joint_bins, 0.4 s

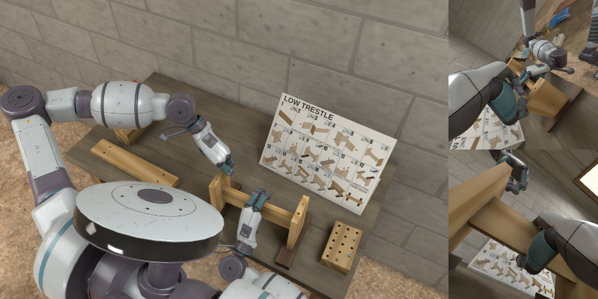R joints 55 35 -80 123 95 82 -88, 584 -1 101, 98 0 -18, 18 0 98, 24, tips 22 29 149, 30 80 151, 7 66 151. L joints 134 65 -105 126 120 -48 -61, 557 134 213, 23 -14 -96, 27 96 -7, 0, tips 24 -44 133, 28 -71 135, 9 -56 79. Torso joints 408. Base. Camera -73 -300 1222, 53 36 -77, 51 -86 -4

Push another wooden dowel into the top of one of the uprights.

128 128 128 128 128 128 128 19 128 128 128 128 128 128 128 128 128 133 120 131 123 133 114 140 15 128 131 128 127 124 128 128 129 137 128 128 128 128
